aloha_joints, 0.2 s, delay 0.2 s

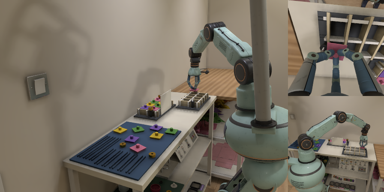R joints 51 54 63 6 59 -119, 393 -507 100, 0 0 -100, 43 90 0, 10, tips 0 -13 146, 11 6 146, -12 7 146. Torso joints 286. Base. Camera -110 1157 537, 47 -84 -28, -88 -48 -4
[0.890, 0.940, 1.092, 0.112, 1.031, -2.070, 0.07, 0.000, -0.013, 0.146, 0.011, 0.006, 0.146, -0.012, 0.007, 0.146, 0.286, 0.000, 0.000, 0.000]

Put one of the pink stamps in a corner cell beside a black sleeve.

[0.889, 0.949, 1.092, 0.113, 1.024, -2.071, 0.00, 0.000, 0.001, 0.138, -0.006, -0.006, 0.134, 0.006, -0.002, 0.135, 0.286, 0.000, 0.000, 0.000]
